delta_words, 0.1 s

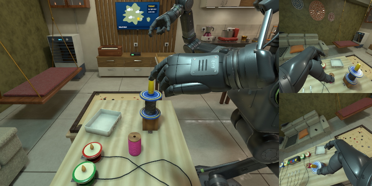R 101 71 798, -24 59 -77, -85 26 46, 83, tips 15 -3 124, 24 93 126, 6 97 125, -10 40 66, -22 39 60. L 75 139 316, -14 68 72, 97 24 -3, 58, tips 15 5 124, 15 -93 127, 6 -44 75, -10 -40 66, -22 -39 59. Base. Camera 537, 0 47 88, 100 0 0

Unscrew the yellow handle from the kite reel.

R left 16 up 7 near 54 tipaway 6 ccw 6 tipright 3 close 19t500510500i500489500m500488500r500500500l501500500 L right 12 down 19 away 47 tipnear 5 cw 1 tipright 4 close 3t500496500i500497498m500500500r500500500l500500500 B500500500
